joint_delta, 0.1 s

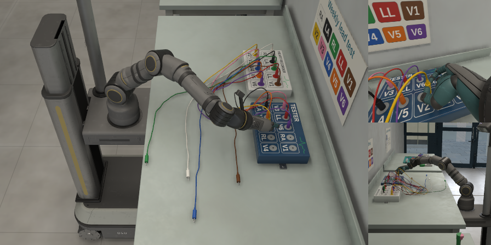R joints 18 39 -36 67 83 62 -21, 608 -245 934, 43 64 -63, 83 -56 0, 2, tips 16 28 90, 17 49 91, 5 37 53. Torso joints 358. Base. Camera 332 -1189 1917, -1 69 -72, 100 1 -1

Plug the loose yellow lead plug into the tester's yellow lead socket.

R471495497518504478500498t501508496i501492495m500500500 B500500500
